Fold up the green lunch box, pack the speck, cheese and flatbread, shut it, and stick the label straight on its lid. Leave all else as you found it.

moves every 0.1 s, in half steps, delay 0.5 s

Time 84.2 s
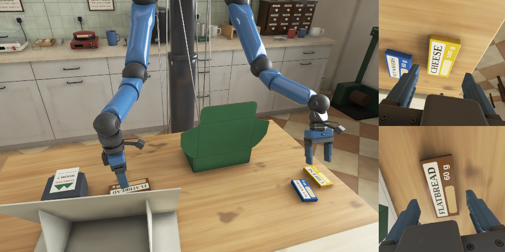C532 R445660407509600503469500595078e446590484 L632660433509591460598500522074e585592524

L498562499
L500558500500500500496
L500538500
L499514502500500500497
L499500502
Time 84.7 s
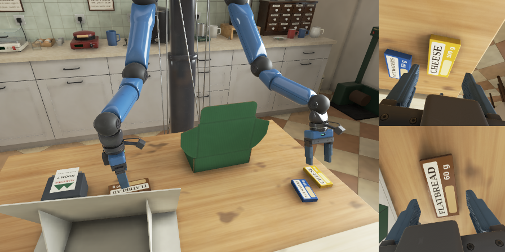C532 R445660407509600503469500595078e446590484 L632663433509591460598500522074e586591523

L499498502500500500496
hold
L500500500500500500496
hold
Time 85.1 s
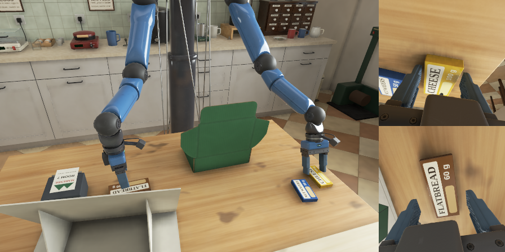C532 R445660407509600503469500595078e446590484 L631673433509591460598500522062e588587519

L500500500500500500496
hold
hold
hold
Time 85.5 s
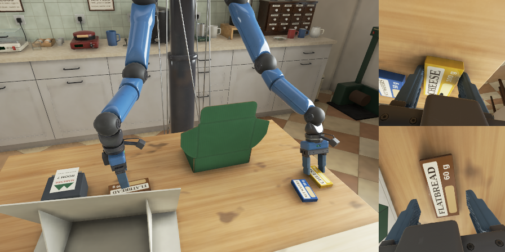C532 R445660407509600503469500595078e446590484 L631673433509591460598500522055e588587519

L495460497497502503500
L489418495495504506500
L476396491492510512500
L456388486487520518500
L440384486482528520500
L432384491480534519500
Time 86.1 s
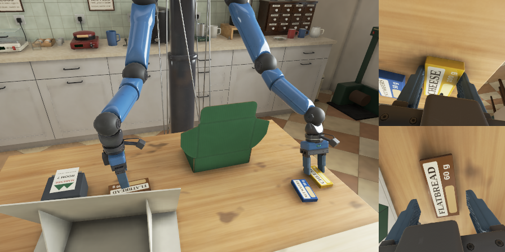C532 R445660407509600503469500595078e446590484 L631670433508591459598501521055e587589521

L427384495477536516500
L424388502476538513500
L421388510474540508500
L418392515473542505500
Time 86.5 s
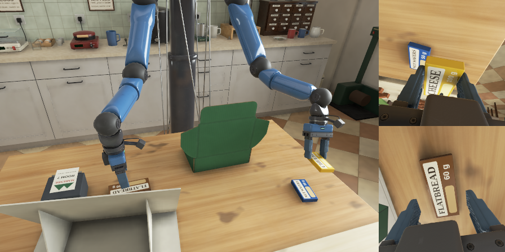C532 R445660407509600503469500595078e446590484 L622646431491587451599514508055e584594527

L413396522472544503500
L410402527471544500500
L407408534470544497500
L402414541471546496500
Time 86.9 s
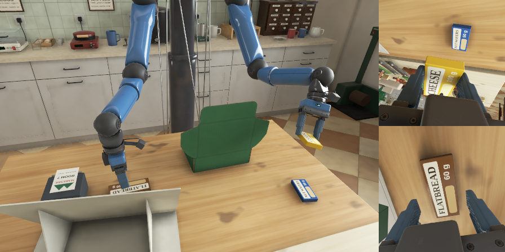C532 R445660407509600503469500595078e446590484 L608625431471578444596522481055e583597530

L397426547472548494500
L392438552472548494500
L387462558478548494500
L386492562485546493500
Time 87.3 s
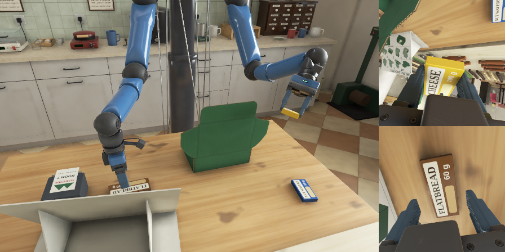C532 R445660407509600503469500595078e446590484 L587600438450564441582512444055e579600533

R500500500 L392526558494540493500
L404560550506532492500
L422590541516522490500
L442608526520510485500
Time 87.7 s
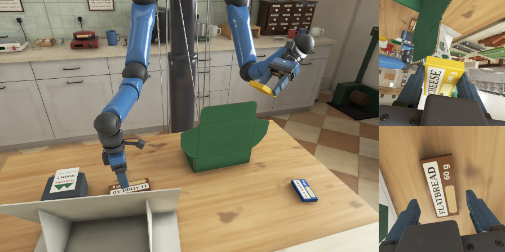C532 R445660407509600503469500595078e446590484 L564588450434556450558495418055e574603536

L458618514522502481500
L473624505521496479500
L486626498518494475500
L496628494516492470500
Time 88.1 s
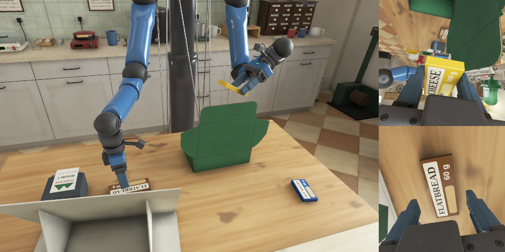C532 R445660407509600503469500595078e446590484 L543600461428562469536495407055e565607543

L503628495513494466500
L506626496509496467500
L508614497504498473500
L505594498
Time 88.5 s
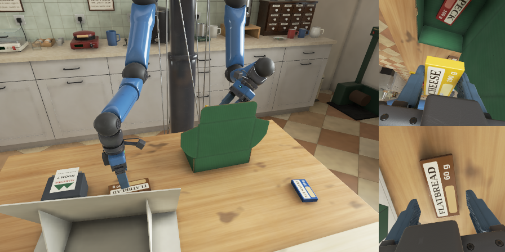C532 R445660407509600503469500595078e446590484 L536624463438576478536503407055e560609548

L503570499499498497500
L503552499
L500534500
hold
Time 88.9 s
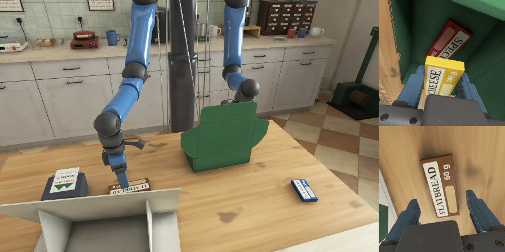C532 R445660407509600503469500595078e446590484 L537653462459590484540502408055e557610551

L500500500
hold
hold
hold
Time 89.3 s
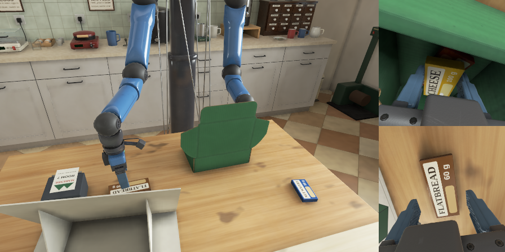C532 R445660407509600503469500595078e446590484 L537669462462591484541500409055e556610551

L500498500500500500514
hold
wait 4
R502504501500500500496 L500492500
R503532503 L500456500
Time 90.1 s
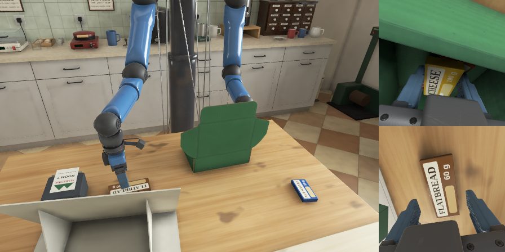C532 R445660407509600503469500595078e446590484 L537669462462591483541500409055e556610551

R504560506 L502418501498504499500
R502562505 L504418506495516497500
R500548500500500500496 L506436511492530498500
R500524500 L512460517487546500500
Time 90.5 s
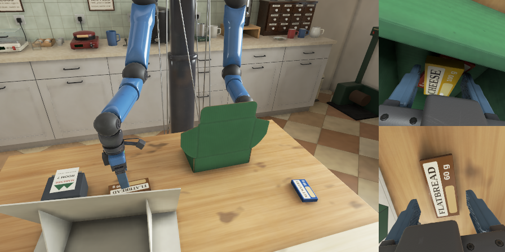C532 R445661407509600503469500595078e446590484 L537669462462591483541500409069e556610551

R500506500500500500496 L518476519481556498500
L521484521479558497500
R500498500498500499496 L523486522479558497500
L528486520478558496500
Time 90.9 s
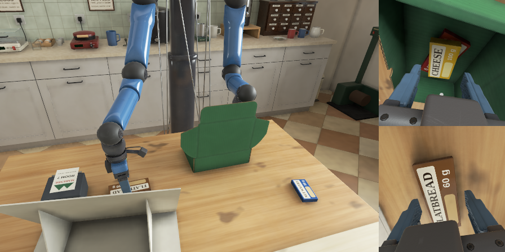C532 R445671408509600503469500595074e446588482 L538655462462591483536498407069e556610551

R499500502500500500496 L531486514478558496500
L537488510476556495500
R500498500500500500496 L544488505474554495496
L548488500472554494500
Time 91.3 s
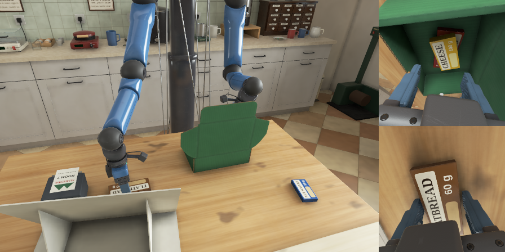C532 R445674408509599503469500595062e446586480 L542648467457589488492483402069e558610552

L552490497470554493500
L555492495468554492496
L556492493469554490496
L555492490470554488496
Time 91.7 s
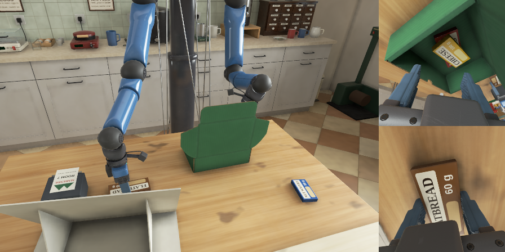C532 R445674408510599503469500595059e446586480 L550645469455589490451467419069e560610551

L554494488470552488496
L552494487469552490496
L549492485469554490496
L545492483469554490496
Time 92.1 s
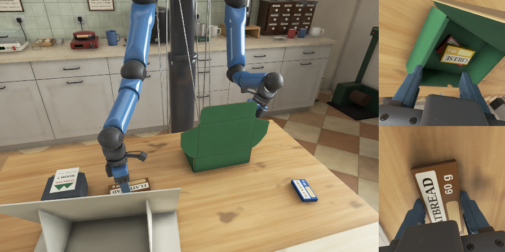C532 R445674408510599503469500595059e446586480 L562643468455588488423455456061e564609548

L541492484468552492496
R500500500 L533490482468552492496
L528490482468554492496
L522488481468554494496
